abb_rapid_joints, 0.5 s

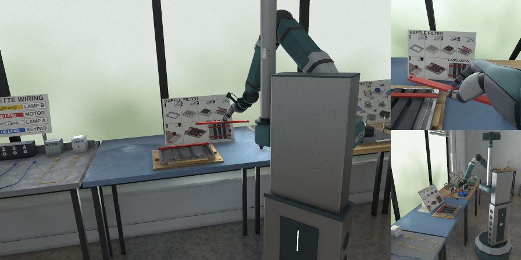R joints -73 38 118 -28 53, 205 580 180, -33 54 -77, 84 54 1, 4, tips 16 32 124, 16 59 126, 6 45 64. Torso joints 769. Base. Camera -1007 -352 573, 70 66 -27, 67 -74 -6
MoveAbsJ [-72.5,37.7,118.2,-28.4,53.1], vmax, fine, tool0;
g_MoveTo 4.3;
Set_thumb [16.0,32.4,124.1];
Set_index [15.7,58.6,125.5];
Set_middle [6.1,44.7,64.0];
Set_torso [769.5];
Set_base [0.0,0.0,0.0];

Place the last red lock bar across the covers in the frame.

MoveAbsJ [-83.8,47.3,111.2,-31.7,53.2], vmax, fine, tool0;
g_MoveTo 0.0;
Set_thumb [17.3,44.8,120.1];
Set_index [17.7,46.1,121.1];
Set_middle [6.1,44.7,63.5];
Set_base [-0.2,0.0,0.0];
